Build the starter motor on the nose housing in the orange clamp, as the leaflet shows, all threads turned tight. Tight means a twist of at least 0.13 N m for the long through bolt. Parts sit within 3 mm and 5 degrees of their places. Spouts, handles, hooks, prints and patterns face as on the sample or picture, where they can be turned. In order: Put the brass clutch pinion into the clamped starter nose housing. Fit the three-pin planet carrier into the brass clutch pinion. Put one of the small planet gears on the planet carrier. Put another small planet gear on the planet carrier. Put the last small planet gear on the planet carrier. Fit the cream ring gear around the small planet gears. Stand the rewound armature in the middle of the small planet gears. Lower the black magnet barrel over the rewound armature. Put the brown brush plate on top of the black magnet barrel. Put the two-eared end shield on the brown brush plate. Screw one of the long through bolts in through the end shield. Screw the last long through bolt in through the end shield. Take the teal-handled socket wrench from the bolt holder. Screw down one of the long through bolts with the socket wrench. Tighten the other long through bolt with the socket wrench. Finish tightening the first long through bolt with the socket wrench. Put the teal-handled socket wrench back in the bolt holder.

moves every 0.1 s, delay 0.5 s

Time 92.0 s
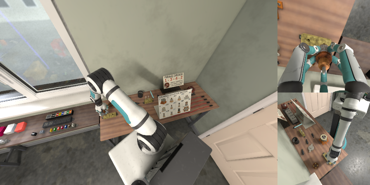C550 R411721365499600500409499541041t500471646i528492647m517523646r484523646l473491646e461575327

R555486493499497500500
R555486493500497500500
R554486493500498499500i464509477m480469477l533510479
R554486493500498499500
R554487494500497500500
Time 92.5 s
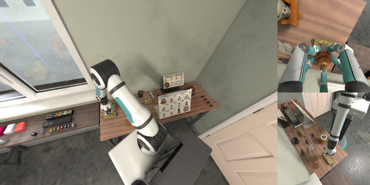C550 R432714362499600500407499537041t500471646i528492647m517523646r484523646l473491646e472563326

R552488494
R545491494500498499500
R537495495500498499500
R525501497500498499500
R516504498500498500500
